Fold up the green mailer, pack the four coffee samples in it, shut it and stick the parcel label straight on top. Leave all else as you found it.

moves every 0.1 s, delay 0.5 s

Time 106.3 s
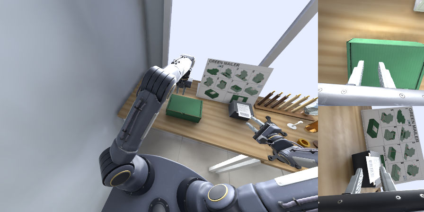C552 R640641332489532594516407533035e611553254 L537632383500600500595500468030e499555316

hold
hold
hold
R498498500
hold
hold
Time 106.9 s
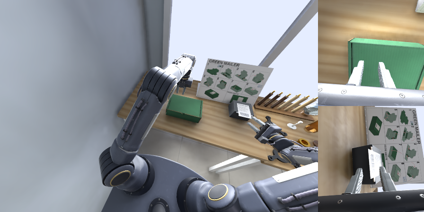C552 R643644334487531594511406532035e615559257 L537632383499600500595501468030e500556316

R499499500
hold
R499499504
R498500511
R497500516
R496501518
R496501517
R497501515
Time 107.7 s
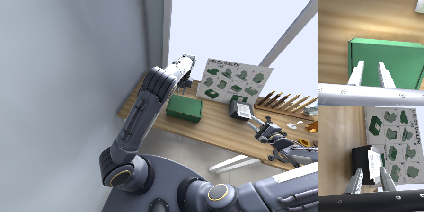C552 R643644335487531594511406532035e615559257 L537632383499600500595501468030e500556316

R498500509
hold
R499499500
R499498500500500500465
hold
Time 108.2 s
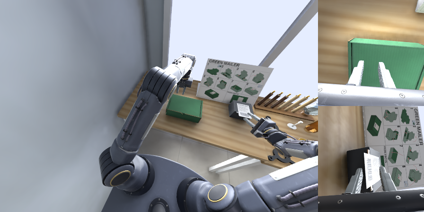C552 R642644344487531594511406532035e615561261 L537632383499600500595501468030e500556316

hold
R499499499
hold
hold
hold
hold
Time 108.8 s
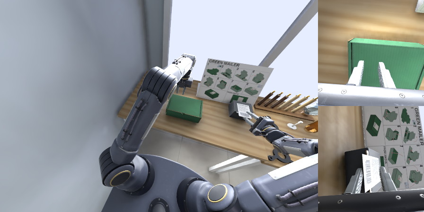C552 R642645345487531594511406533035e615561262 L537632383499600500595501468030e500556316

R499489500
R499479500
R498471499 L498499499
R495467499
R480470502
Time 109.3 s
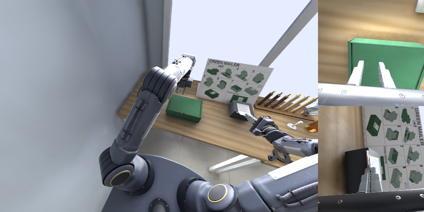C552 R642645345487531594511406533000e615561262 L537632383499600500595501468030e500556316

R463477505
R448486507
R440493508
R436497509
R437498509
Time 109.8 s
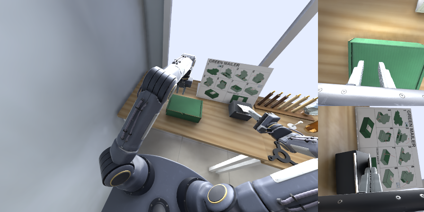C552 R641636345487531594511406533000e610554258 L537632383499600500595501468030e500556316

R436498509
R436498508
R437498508
R436499509
R438499509
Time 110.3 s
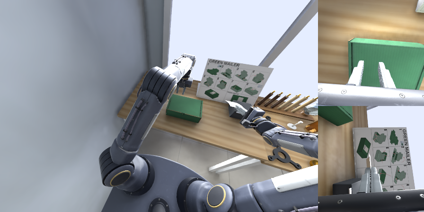C552 R615627350488531594511406533000e601545254 L537632383499600500595501468030e500556316

R438499509501499500500
R438500508
R443502507
R456507505
R475511503
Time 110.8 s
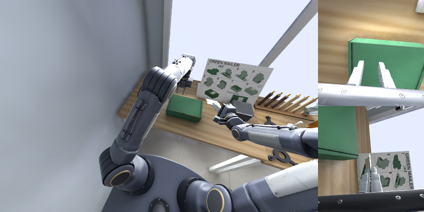C552 R581627355487531594511406533000e593541259 L537632383499600500595501468030e500556316

R490508501
R497503500500500500500
hold
hold
hold
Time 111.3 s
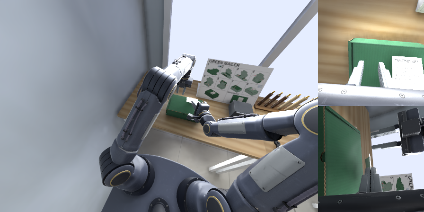C552 R552628359486531594511406532000e580541273 L537632383499600500595501468030e500556316

hold
hold
hold
R499503500
R498506501500501500500 L501500499
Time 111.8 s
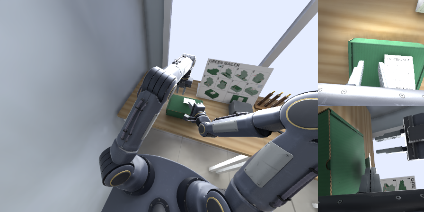C552 R549631360486531594511406532000e579543276 L537632383499600500595501468030e500556316

R498510500501501499500 L508503497
R498513498502500499500 L517506493
R498515496503500499500 L528509489
R498514495504500499500 L534512486
R498512495505500498500 L532516487
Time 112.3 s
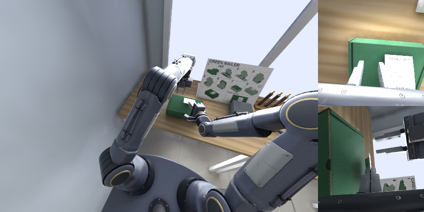C552 R549631360486531594511406532000e579543277 L537632383499600500595501468030e500556316

R498511496504500499500 L524519490
R498509496503500499500 L512520495
R499506497503500499500 L503519498
R499503498 L499516499
R499501499501500500510 L499513499
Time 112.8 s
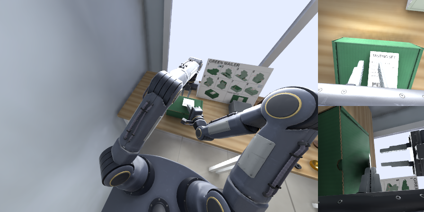C552 R548638359488527595510405528000e577549286 L548636379499600500595501468030e506560315

R499499499500500500509 L499507499
hold
hold
hold
hold
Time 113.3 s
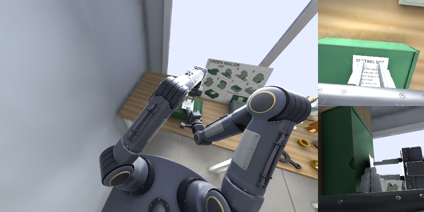C552 R548643358488522597508403523000e577555293 L555646376499600500595501468030e511565315

hold
R500498495
R501497492
R502495486
R503494481
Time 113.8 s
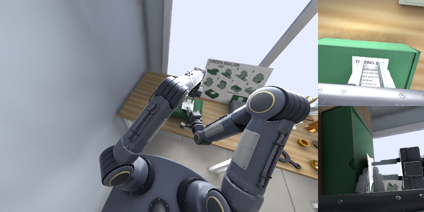C552 R548643358488522597508403523009e577555294 L555647376500600500595500468029e511565316

R510490473498500500500
R518485468496500501500 L499505499
R526480470493500503500 L499500499
R531478477490500504540 L498495497
R536477481489500504540 L494492482
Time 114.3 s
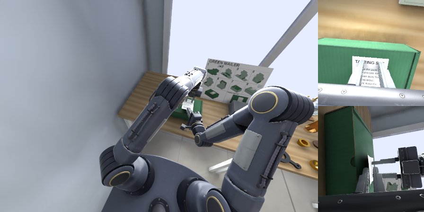C552 R548642354488522597508403523009e577554292 L555647377500600500595500468029e511565316

R539479482489500503540 L489492469
R542482485491500503540 L491499473e497481480
R545486490493500502540 L495507488
R546490494494500501540 L498510498500500500500
R543491494495500501540 L499508500
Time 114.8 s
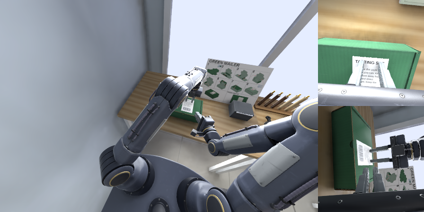C552 R557635341487529595511405530009e584541268 L555647376500600500595500468030e510565315

R532493494496500501540 L499505499
R522496496497500501540
R511498499498500500530 L499499499
L498493497
L493491482
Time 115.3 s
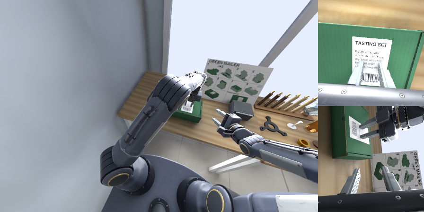C552 R580626334485543589516412545047e586535238 L552647367499600500595501468030e509558309

L489493469
L491500473
L495507489
L498510498
L499509499
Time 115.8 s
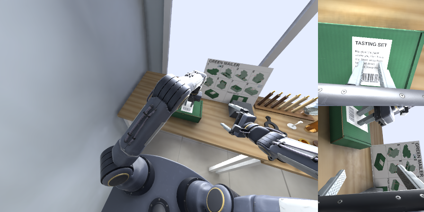C552 R593623332485548586517415550110e585534234 L551646367500600500595500468030e508557308

L499505499
hold
hold
hold
L499492499
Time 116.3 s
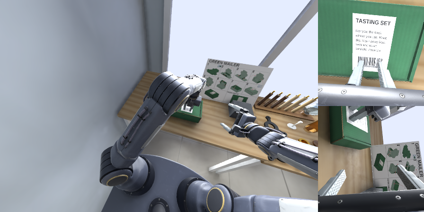C552 R593623332485548586517415550110e585534234 L548647358500600500595500468030e506552303

L496479499500500500540
L482467501502500499540
L464464503504500499540
L450469506505500498540e463473484
L441475507506500498540
L437479507507500498540
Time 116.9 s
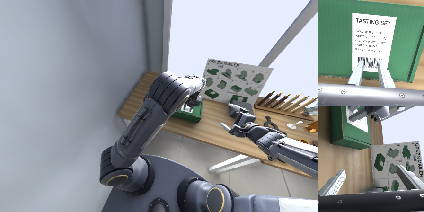C552 R593623332485548586517415550110e585534235 L548647358500600500595500468030e506551303

L437479506507500498538
L441481506507500498500
L447483506506500498500
L461487504504500499500
L476492502502500500500
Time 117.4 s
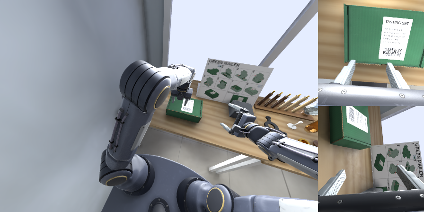C552 R593623332485548586517415550110e585534234 L532632360502600506595500468065e489539296

L489496500
hold
hold
hold
hold
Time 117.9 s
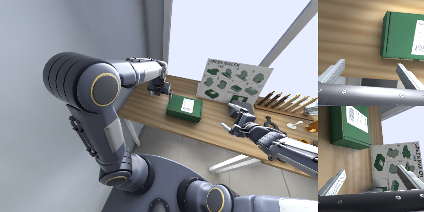C552 R593623332485548586517415550110e585534234 L501621364507598519595500468110e465531289

R499499499
L501499499
L501499499501500500500
hold
hold
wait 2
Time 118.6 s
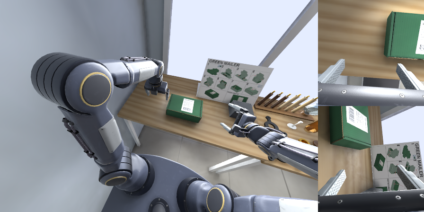C552 R593623332485548586517415550110e585534234 L498620364506598519595500468110e463531288

hold
hold
hold
hold
hold
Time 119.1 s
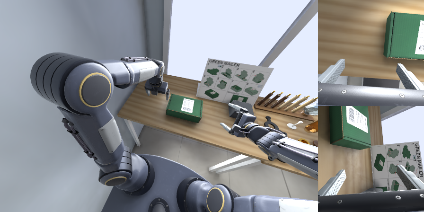C552 R593623332485548586517415550110e585534234 L499620364506598520595500468110e463531288

hold
hold
hold
hold
hold
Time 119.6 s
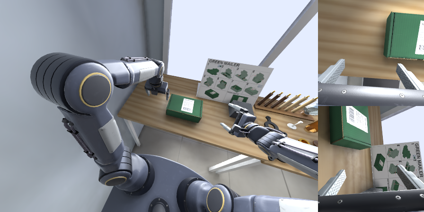C552 R593623332485548586517415550110e585534234 L499620364506598520595500468110e463531288

done
